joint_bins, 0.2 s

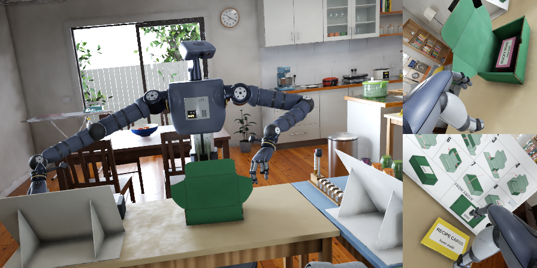R joints 46 61 -42 33 108 -57 -65, 540 -648 100, 2 1 -100, 96 29 2, 96, tips 15 -10 124, 24 105 125, 6 105 125, -10 40 66, -21 39 59. L joints 15 78 -41 127 46 -34 14, 432 265 141, 20 2 -98, -75 65 -14, 75, tips 14 -1 124, 24 -91 126, 6 -92 126, -10 -40 66, -21 -39 60. Torso joints 752. Base. Camera 1801 112 659, -98 -6 -21, -4 99 -9

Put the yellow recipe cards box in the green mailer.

114 127 132 136 131 141 127 255 128 130 129 128 127 129 128 127 128 128 128 128 128 128 128 128 128 128 129 127 128 129 201 128 128 128 128 128 128 128 128 128 128 128 128 128 128 128 128 128 128 128
